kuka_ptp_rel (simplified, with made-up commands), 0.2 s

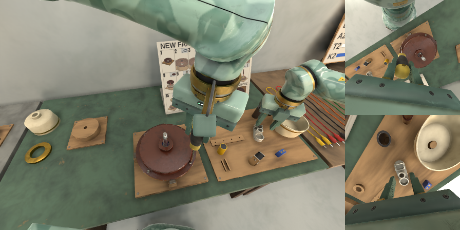R joints 94 55 -95 98 -124 97 31, 509 -311 64, 1 0 -100, -30 -95 0, 39. L joints 131 6 -100 109 147 -91 99, 336 -32 232, -2 2 -100, 42 91 1, 31. Torso joints 288. Base. Head 6 50. Camera 163 7 494, 64 6 -77, 10 -100 0

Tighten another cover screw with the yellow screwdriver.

R: PTP_REL {A1 0.01, A2 0.03, A3 0.00, A4 0.05, A5 -0.01, A6 0.01, A7 0.03}
L: PTP_REL {A1 -4.68, A2 0.32, A3 4.32, A4 0.05, A5 -1.14, A6 -6.47, A7 -17.34}
L: GRIP(21.5)
